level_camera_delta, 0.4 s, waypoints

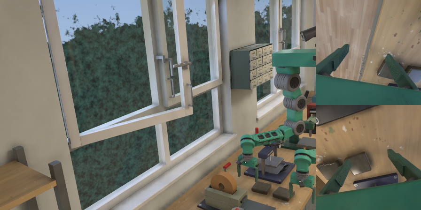R 466 1000 1718, -2 100 1, -75 -2 66, 104. L 692 1013 1462, 0 100 0, -75 0 66, 104. Base. Camera 1106, -3 26 97, 99 11 0

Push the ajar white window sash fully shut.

R495403499513498514449 L500500500
